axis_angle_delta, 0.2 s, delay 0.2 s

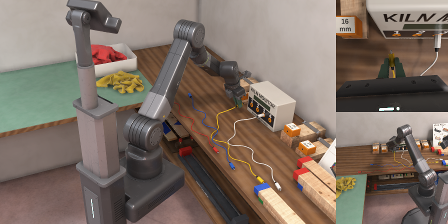R 717 -10 885, 32 -11 -94, -33 -95 0, 14. Base. Camera -846 -958 1944, 63 57 -52, 67 -74 0

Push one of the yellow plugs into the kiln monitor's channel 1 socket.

position: 1.8 -1.7 -0.6; rotation: 0.03 -0.08 -1.00 4.7; gripper: 0.0
base: 0.0 0.0 0.0
